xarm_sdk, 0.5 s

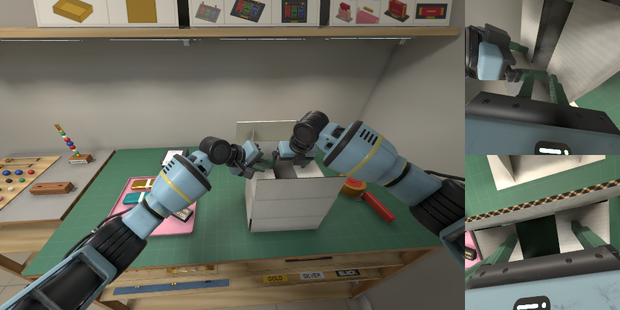R 598 -236 199, 33 2 -94, 0 -100 -2, 110. L 570 -142 227, 27 -79 -56, -2 57 -82, 29. Base. Camera 137 -5 624, 78 -4 -62, -6 -100 0
right.set_servo_cartesian([598.4, -235.7, 199.3, -178.9, -19.2, -0.5])
right.set_gripper_position(847)
left.set_servo_cartesian([570.3, -142.4, 227.4, -124.1, 8.1, -166.6])
left.set_gripper_position(227)
base.move(0.0, 0.0, 0.0)

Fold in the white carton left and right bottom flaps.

right.set_servo_cartesian([597.1, -233.0, 190.3, -180.3, -18.8, 0.3])
right.set_gripper_position(850)
left.set_servo_cartesian([531.3, -104.6, 281.4, -129.8, 23.2, -172.7])
left.set_gripper_position(276)
base.move(-0.1, -0.2, 0.0)
